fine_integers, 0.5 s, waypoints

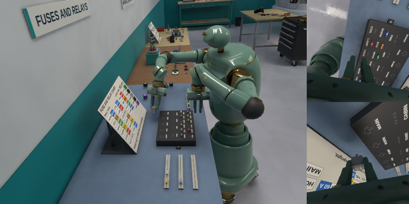R 574 107 101, 29 37 -88, -80 60 0, 27. L 373 300 152, 1 0 -100, 96 -26 1, 15. Base. Camera 724 1247 765, -11 -87 -48, -98 17 -8
57385,10734,10126,-11971,24032,2956,2672,37324,29992,15206,24926,19040,64,1521,0,0,0

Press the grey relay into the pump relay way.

55120,20008,9905,-16113,21765,4158,0,37325,29996,15202,24919,19036,53,1521,0,1,0
